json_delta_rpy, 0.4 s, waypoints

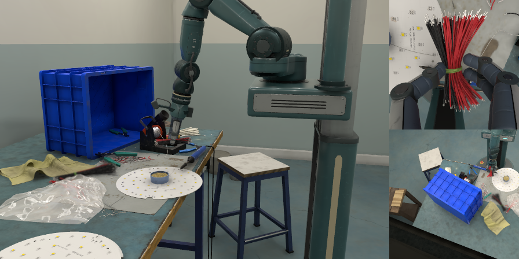R 399 61 92, 21 0 -98, 24 -97 5, 17, tips 0 -15 120, 10 17 122, -10 17 123. Camera 84 1138 397, 21 -95 -24, -98 -22 0

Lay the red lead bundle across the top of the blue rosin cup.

{"arm": {"position": {"x": -2.5, "y": 101.9, "z": -10.0}, "rotation": {"roll": 0.1, "pitch": -0.3, "yaw": 11.7}, "grip": 0.03, "thumb": {"thumb_x": 0.0, "thumb_y": 28.1, "thumb_z": -16.0}, "index": {"index_x": 0.0, "index_y": -26.1, "index_z": -12.3}, "middle": {"middle_x": 0.0, "middle_y": -27.9, "middle_z": -14.0}}}
